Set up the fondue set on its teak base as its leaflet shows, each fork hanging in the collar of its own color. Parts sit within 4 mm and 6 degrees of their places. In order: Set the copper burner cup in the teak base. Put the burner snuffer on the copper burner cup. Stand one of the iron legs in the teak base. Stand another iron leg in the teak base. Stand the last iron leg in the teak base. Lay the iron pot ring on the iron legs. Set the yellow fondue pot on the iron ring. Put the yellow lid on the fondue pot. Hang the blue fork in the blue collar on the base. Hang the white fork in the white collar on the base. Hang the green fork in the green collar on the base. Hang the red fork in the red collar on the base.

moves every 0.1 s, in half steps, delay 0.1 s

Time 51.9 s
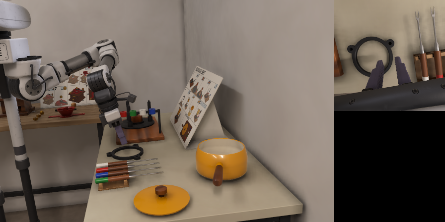C515 R457595509527596506522499403025e431520595

R503512500
R508534500
R511552500
R514558501
R511552500500502500500
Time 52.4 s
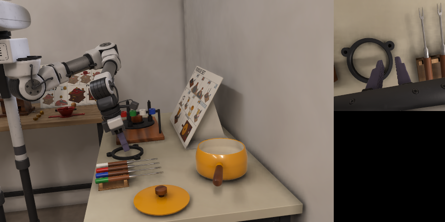C515 R459604510527596506522500403025e433524594

R508542500
R506526500
R503512500
hold
hold
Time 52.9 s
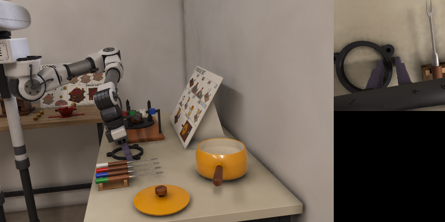C515 R461611510527596506522500402024e435529593

R500500500500500500475
hold
hold
hold
hold
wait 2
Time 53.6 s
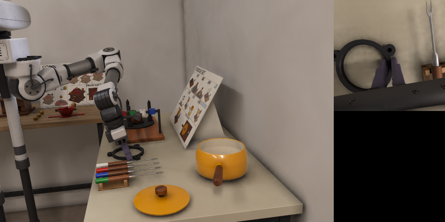C515 R461611510527596506522500402010e435529593

hold
R500476500
R500450503
R501424507500496500500
R501406510500492500500
R501394513501490499500
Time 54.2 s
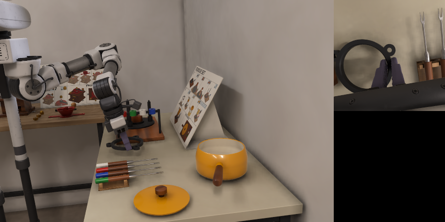C515 R461597511527596505525499403010e431521595

R502394517501490499500
R504398528500486500500e468480521
R507406546501482501500e469504531
R508430571501476501500e454504542
R510454591500470500500e439496546
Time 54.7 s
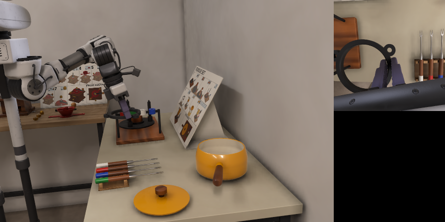C515 R462573519526596509536499407010e424516600

R513476602500466500500e430500551
R514490607503466500500e433506548
R512498608503468500500e433508542
R512500608503468500500
R512500608501466501500
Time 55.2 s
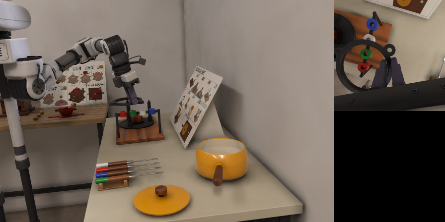C515 R465568550522596517565499424010e402518615

R512500608501466501500
R512500608501466501500e443496520
R511502607501466499500e447490513
R511508607503466500500
R511512607501468501500
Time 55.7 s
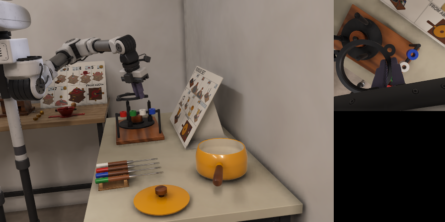C515 R469570579515596522585499448010e387518621

R511518604501468501500
R510520597503468500500
R508516577503474500500
R505512553500484500500
R503506527500492500500
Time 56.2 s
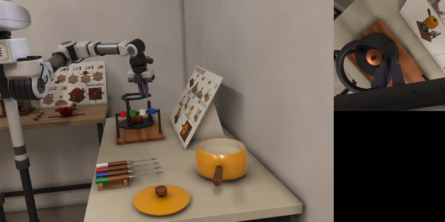C515 R471574601509596525595499470010e383520622

hold
hold
R500496497501500501500
R499498499
R499508499501496501500
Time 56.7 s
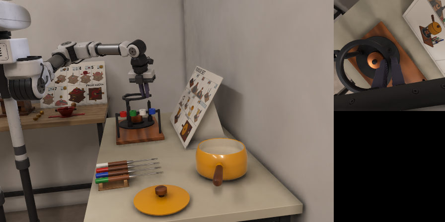C515 R471575603509596526596499472010e382521623

R497518497503492503500
R499520496
R499518499
R500516500
R500516500
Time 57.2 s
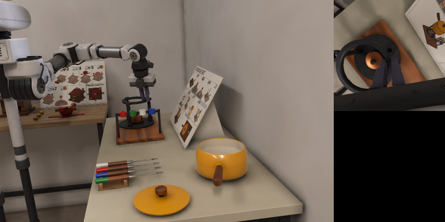C515 R471580603507596527597500475010e384522623

hold
hold
hold
R500500500500500500514
hold
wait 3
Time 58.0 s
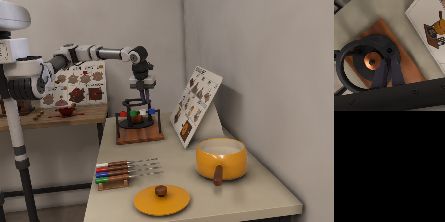C515 R471582603507596527597500475014e384523623

hold
R499496499
R499476496
R500456489499502501516
R509452465498510504500
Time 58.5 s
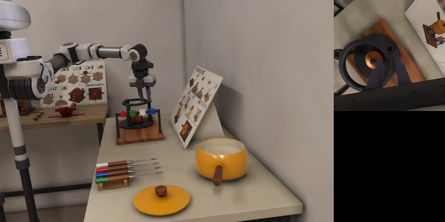C515 R471577602507596526597500475024e384521622

R520462439500522506500
R530482418498532507500
R535500405498538510500
R537510401497540511500
R538512400497542511500e581512469
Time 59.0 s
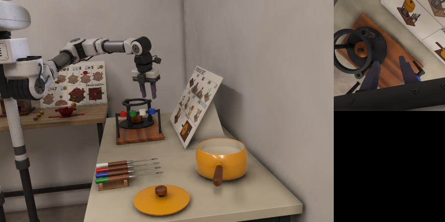C515 R479573580506597523585507448040e399518617

R538510400498542510500e579514465
R538510400498540510500
R538510400497540508500
R540510401497542508500
R537510401497542508500
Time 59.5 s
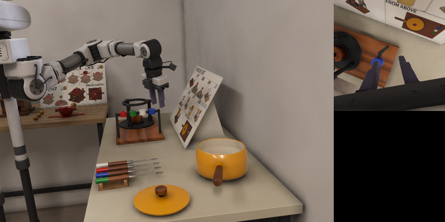C515 R489576553506598519558512420040e421520605

R537510401497542508500
R537510401497542508500
R538510400497540506500
R538510400497540506500
R540510401497542506500
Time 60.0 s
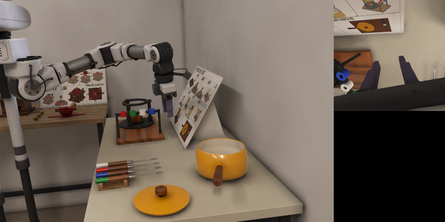C515 R498578528505599515526513404040e435523591

R538510403497542506500
R537510401497542506500
R538510400497542506500
R538508400496542504500
R537508401497542503500
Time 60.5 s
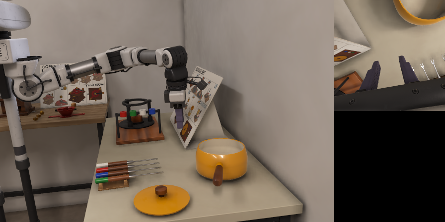C515 R509581499504599510483511402040e450527564

R537510401497542503500
R540510401497542503500
R540510401497542503500
R538508403497540503500
R535508408497538503500
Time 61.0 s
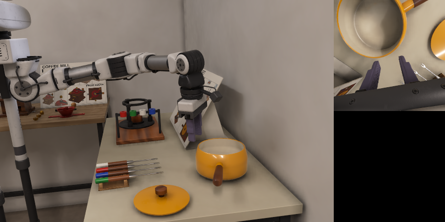C515 R518584475504600507450507414040e455531542

R527508426496532501500
R521504448497522500500
R514500477499510499500
R505500493
hold
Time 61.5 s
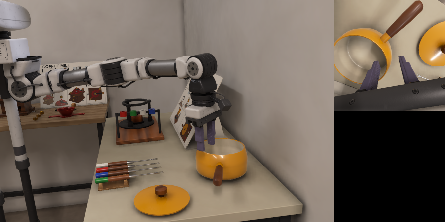C515 R523585461503600504433505426040e454534518

R500500500500500500500
R500500500
hold
R501504501
R501520501
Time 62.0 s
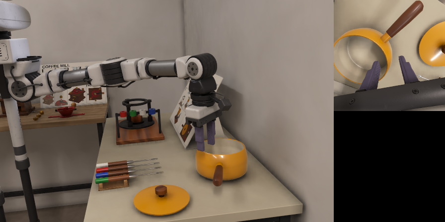C515 R523585461503600504433505426040e454534518

R501540501
R503558503500502500500
R504566504
R504558504
R503544503
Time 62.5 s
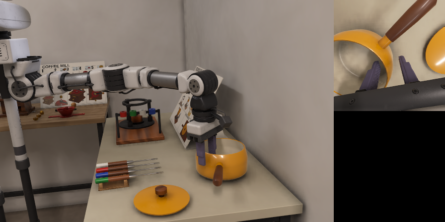C515 R524599462503600504432505427040e455541520

R501534501
R501528501
R501518501
hold
hold
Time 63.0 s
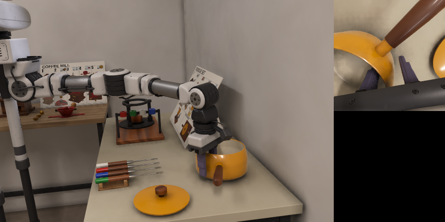C515 R524606462503600504432505427040e455544520

R500498500500500500460
hold
hold
hold
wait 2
R500500500
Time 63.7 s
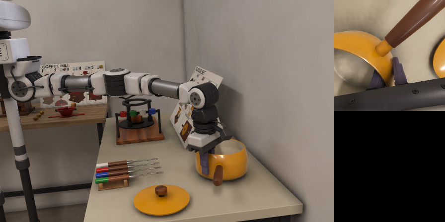C515 R524606462503600504432505427014e455544520

hold
hold
hold
R500468503
R498446510502494496500
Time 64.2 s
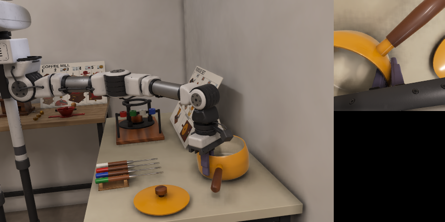C515 R524606462502600503432503427009e455544520

R492432529502478493500
R481430550503464494500
R479434563503456494500
R477440564502452493500
R476446566502452493500e497476579
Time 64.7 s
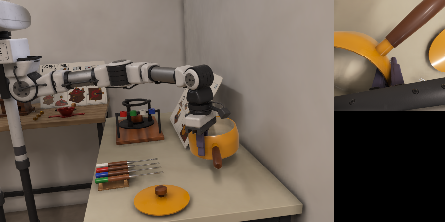C515 R521591473503600503454504411009e456535539

R476444566503454494500e491478573
R476444566503454494500e489468565
R475444564503454494500e483464564
R475444564502454496500e482466560
R476446566503454497500e479466554
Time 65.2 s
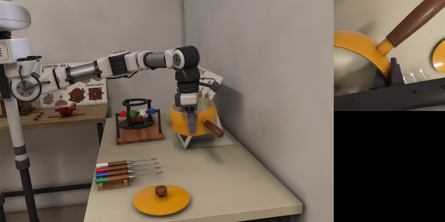C515 R515579488505600504492504400009e453530555

R476446566503454497500e478464550
R473450565504454496500e474464551
R473452568504454496500
R473458571503454497500
R473466571501454499500
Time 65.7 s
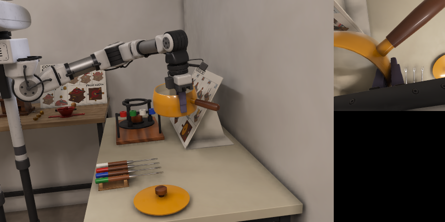C515 R508567507506600505539503408009e445521574

R471472572503452497500
R470478574503454497500
R470484577503454500500
R471490578503454500500
R470492577503454500500
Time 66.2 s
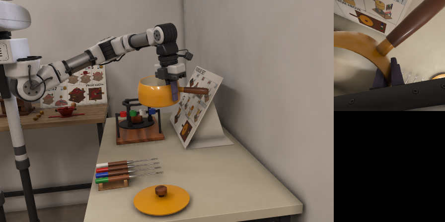C515 R501562527506600507575500434008e434517590

R468492578501454499500
R468492578503454500500
R468492578503454500500
R468492578501454501500e454498539
R468492578501454501500e453498538
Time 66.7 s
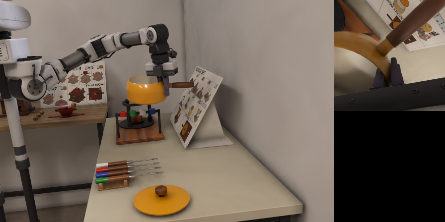C515 R493562548507599509596496471008e420515603

R468494578501454501500
R469492575500456500500
R467492576500454500500
R467492576500454500500
R470494577500454503500
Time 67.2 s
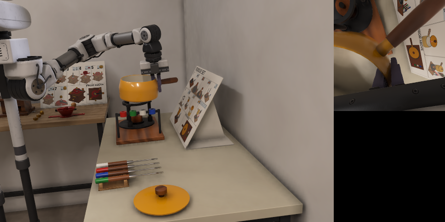C515 R485562569506599510599493515008e404514613

R470494577499454501500
R470492577499454501500
R467492576500456503500
R467492576499456501500e455502517
R469494575499454501500e455506517
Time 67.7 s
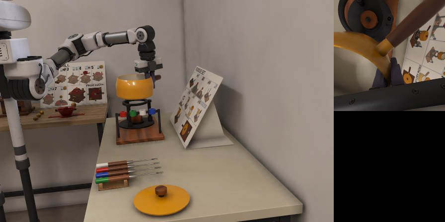C515 R477562590503599511583491554008e390513618

R469494575496454501500e458500511
R469494575497454500500
R467496576497454500500
R467502579496454501500
R468510578496456501500
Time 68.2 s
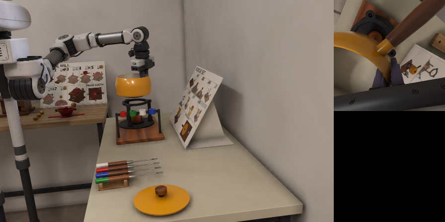C515 R470563609502599511556490582008e380513620

R473518568496466501500
R478522550496476501500
R488512525
R494500505
R500492497497500503500
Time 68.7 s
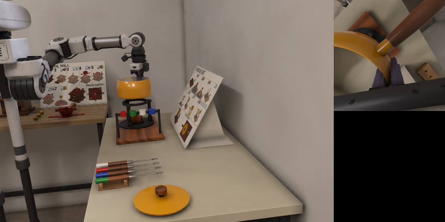C515 R464569625500599510531490595008e373516622

hold
R499494499496500501500
R496502496
R495512494496502498500
R496518496
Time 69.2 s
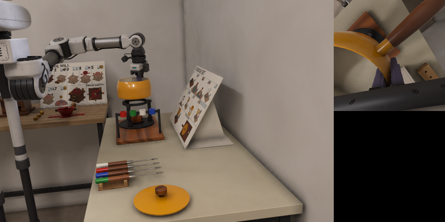C515 R464570625500599510531490595008e373516622

R497516500
R499506499
hold
hold
hold
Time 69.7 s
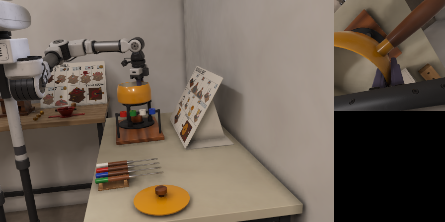C515 R464574625501599510531490594008e372518623

hold
hold
R497492497
hold
hold
hold
R499498499500500500526
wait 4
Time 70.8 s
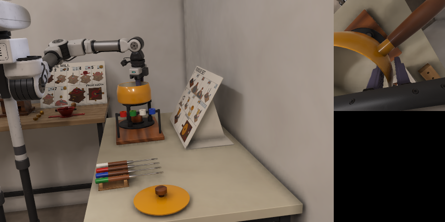C515 R464574624502599511531489594034e372518623

hold
R499492499
R499474496
R499452496
R499438493e503478492
